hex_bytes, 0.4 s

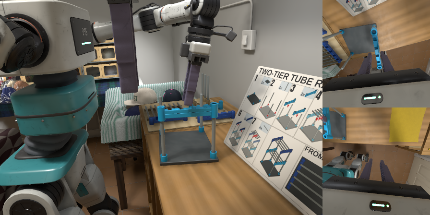R -53 69 338, 0 100 0, 6 0 -100, 30. L 67 193 639, -20 98 0, 2 0 -100, 34. Base. Camera 406, -2 32 95, 100 6 0

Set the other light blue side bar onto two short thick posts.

800800800800800800C498664327C08078E07B1BBE800800800
